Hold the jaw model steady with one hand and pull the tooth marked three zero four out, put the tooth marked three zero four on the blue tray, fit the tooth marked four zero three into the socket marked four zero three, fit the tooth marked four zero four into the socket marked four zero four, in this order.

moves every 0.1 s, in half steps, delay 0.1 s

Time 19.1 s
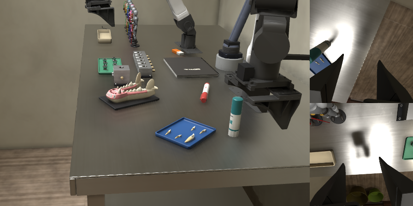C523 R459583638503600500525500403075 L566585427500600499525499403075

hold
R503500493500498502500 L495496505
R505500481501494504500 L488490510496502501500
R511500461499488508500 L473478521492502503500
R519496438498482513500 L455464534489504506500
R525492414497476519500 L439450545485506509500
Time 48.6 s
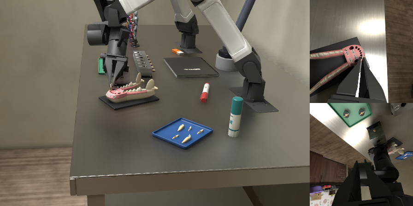C523 R465570557487578439598501480014 L473597501491575434401486498004

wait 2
L504514499
L504512497
L502512500503500495500
L502512498
L504514497504496499500
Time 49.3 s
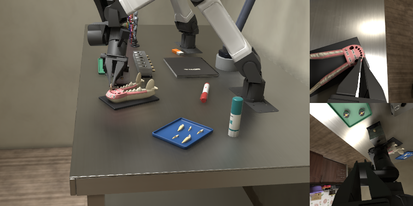C523 R465570557487578439598501480014 L473597500491575434401487498004

L504516497503492504500
L504516497502496500500
L501516496503502493500
L503518495503500495500
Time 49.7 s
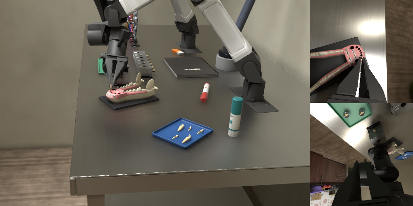C523 R465570557487578439598501480014 L473597500491575434401486498004

L506520497502496500500
L506520497502496500500
L504520497503500495500
hold
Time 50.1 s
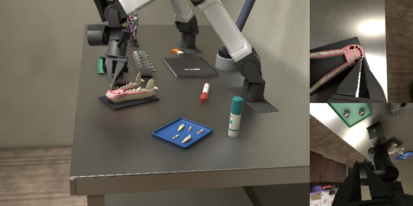C523 R465570557487578439598501480014 L473597500491575434401485497004

hold
L503514495
L503510495501498496510
L503510495502498498508
hold
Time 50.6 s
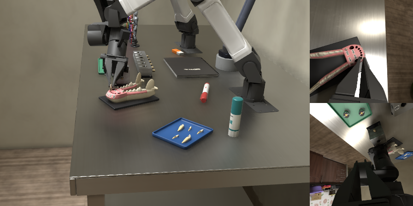C523 R465570557487578439598501480014 L473597500491575434401486497012

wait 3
L502504498
L502498498
L502488498502500498500
L500478498506500499500
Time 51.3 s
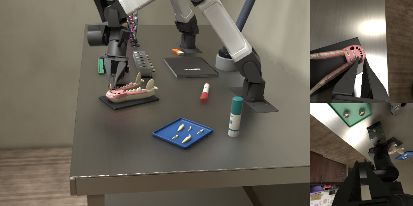C523 R465570557487578439598501480014 L474597500492575434401487498012

L498468498512502498500
L496458499518504499500
L494458499526508499500
L494464501532510498500
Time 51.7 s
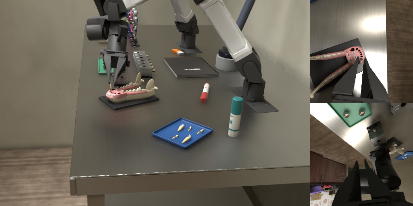C523 R465570557487578439598501480014 L474593500493581442400491499012

L496474501536512496500
L496482501537514493500
L496488499537516493500
L496492499538516495500
